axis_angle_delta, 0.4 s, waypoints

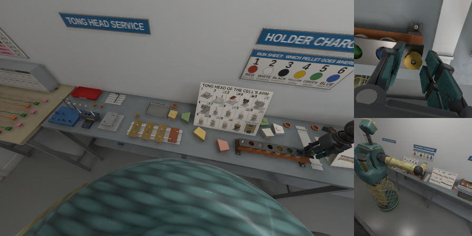R 551 -647 952, -2 0 -100, -14 -99 1, 38. Base. Camera 121 14 1636, 57 14 -81, 23 -97 0

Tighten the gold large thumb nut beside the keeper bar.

position: 0.0 0.0 -0.1; rotation: 0.02 0.01 1.00 47.4
base: 0.0 0.0 0.0
